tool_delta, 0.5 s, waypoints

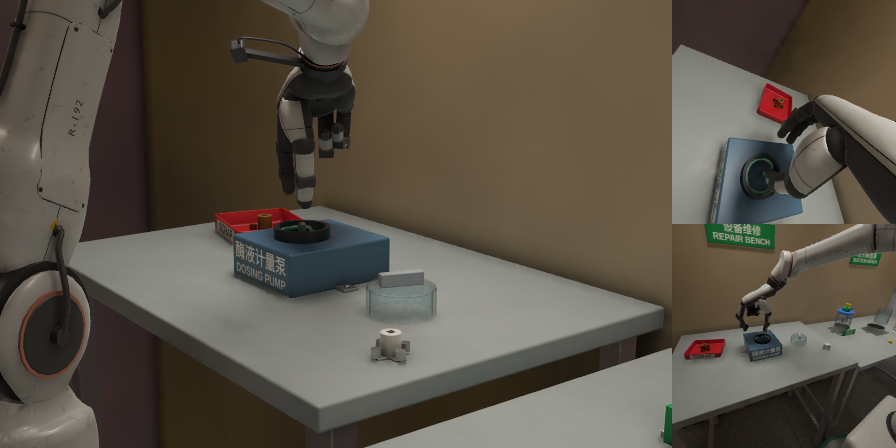R -51 282 1440, 1 100 1, -16 -1 99, 66, tips 22 22 177, 34 110 178, 9 110 178, -14 57 94, -31 56 84. Camera 408, 0 23 97, 100 0 0

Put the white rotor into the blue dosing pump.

R470299498502502479501t500500500i500500500m500500500r500500500l500500500
